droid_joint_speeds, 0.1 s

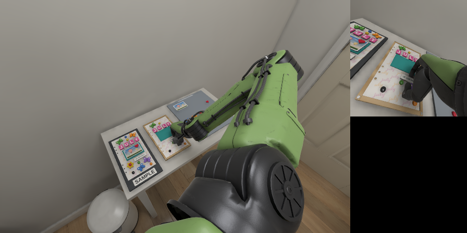R joints -55 95 127 -48 120, 350 -375 7, 5 10 -99, 89 -45 0, 9, tips 18 30 106, 18 64 107, 6 43 74, -10 40 65. Torso joints 679. Base. Head -51 48. Camera 100 -61 624, 42 -52 -75, -78 -63 0

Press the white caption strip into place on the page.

[0.14, -0.15, -0.16, 0.39, -0.63, 0.94, 0.000, 0.027, -0.015, 0.003, -0.042, -0.014, 0.000, -0.010, -0.019, 0.000, 0.000, 0.000, -0.002, 0.000, 0.000, 0.00, 0.00, 0.00]
